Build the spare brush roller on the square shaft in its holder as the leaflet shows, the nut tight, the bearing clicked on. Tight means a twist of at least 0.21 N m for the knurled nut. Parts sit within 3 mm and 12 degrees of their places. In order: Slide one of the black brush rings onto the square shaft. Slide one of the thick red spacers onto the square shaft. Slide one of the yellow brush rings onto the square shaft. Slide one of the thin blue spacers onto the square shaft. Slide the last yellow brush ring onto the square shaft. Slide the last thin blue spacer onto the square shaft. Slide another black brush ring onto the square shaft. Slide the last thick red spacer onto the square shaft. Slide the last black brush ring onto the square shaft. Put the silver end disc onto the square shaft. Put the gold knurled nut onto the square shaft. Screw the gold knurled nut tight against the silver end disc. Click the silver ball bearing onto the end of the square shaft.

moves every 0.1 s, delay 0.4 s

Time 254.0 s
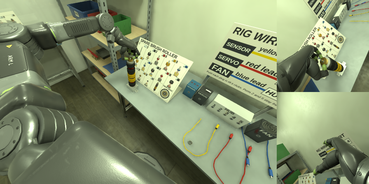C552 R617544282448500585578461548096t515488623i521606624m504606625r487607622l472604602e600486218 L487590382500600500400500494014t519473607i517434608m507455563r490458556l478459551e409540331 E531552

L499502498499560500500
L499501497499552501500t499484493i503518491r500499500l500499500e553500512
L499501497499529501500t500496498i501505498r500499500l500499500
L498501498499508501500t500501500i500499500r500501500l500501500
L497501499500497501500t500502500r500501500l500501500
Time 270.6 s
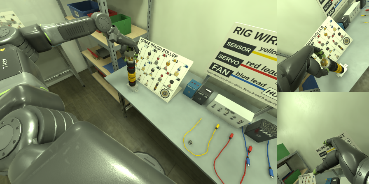C552 R617543282448500585578460548096t515488623i521606624m504606625r487607622l472604602e600485218 L486586382504600501408504460035t515479624i524430626m506428625r490460566l478461560e401540325 E531552

Lt502482494i497514496m500515496r500499498l501499498
Lt504467485i496522491m499522492r500500497
Lt504468487i497520492m499516493l501499497
L500499499500503500500t504469488i497519493m499514494r500500497l501500497
L500499499501513500500t504468487r500500497
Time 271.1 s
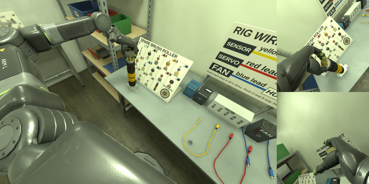C552 R617543282448500585578460548096t515488623i521606624m504606625r487607622l472604602e600485218 L486586382504600501408504460024t514474624i524435626m506434625r490460566l479461559e401540325 E531552

L501499500501522500500t505464484i496521491m500515493r500500497l500500498
L501499500500526500500t505460481i496524490m500517492r500500497l500500498
L500500499500527500500t504458479i496526489m500519491l500500498e515497511
L500500499500527499500r500499497l500499498
L500500499500527499500m499518491l500499498
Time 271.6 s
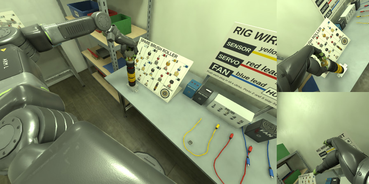C552 R617543282448500585578460548096t515488623i521606624m504606625r487607622l472604602e600485218 L487586382504600501403504475023t517473624i524435626m505437624r491460561l479460555e403541327 E531552

L500499499500527500500t498460480i490522491r499499498
L500499498500528500500
L500499499500527500500t497465482i491516493r499499499l500499499
L500499499501527500500i492518492
L500499499501527500500e527498512
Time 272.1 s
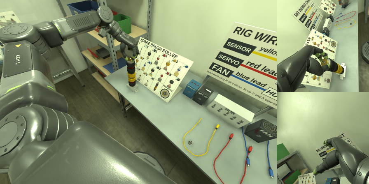C552 R617543282448500585578461548096t515488623i521606624m504606625r487607622l472604602e600485218 L487586382504600499402504521012t524467623i530443624m504437624r491459557l479459552e411540333 E531552

L500499499500527500500t495467483i494520491r500498499
L500499499500527501500
L500499499500523501500
L500499498501513501500t494467483i492517492
L500499498t496479492i494511496m502511495
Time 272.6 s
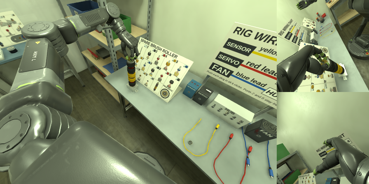C552 R617544282448500585578461548096t515488623i521606624m504606625r487607622l472604602e600486218 L486587382504600496426506567012t525466622i528442625m503438624r490458556l478458551e424541339 E531552

L500499498500498500500t499496499i499502499m501502499
L500499499500496500500t500501500i501500500m500499500
L500499499500495500500t500501500i501499500m500499500
L500499499500496501500t500502500i501499500m500498500
Lt500502500i501498500m500498500
